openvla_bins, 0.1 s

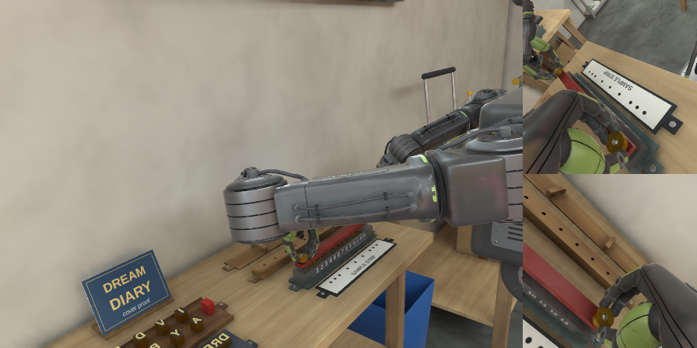R 296 114 1141, 8 95 30, -82 -11 56, 17, tips 12 30 124, 23 63 125, 6 62 124, -11 43 56, -22 42 51. L 95 192 942, 8 95 30, -89 20 -41, 18, tips 19 -29 124, 24 -65 125, 5 -59 124, -10 -43 56, -22 -42 51. Base. Camera 538, -8 -95 -29

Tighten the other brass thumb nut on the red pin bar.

128 128 128 128 128 128 6 128 127 129 128 128 128 128 128 128 128 128 128 128 128 128 128 128 128 128 128 128 64 128 130 128 128 126 128 128 126 128 128 128 128 128 128 128 128 128 128
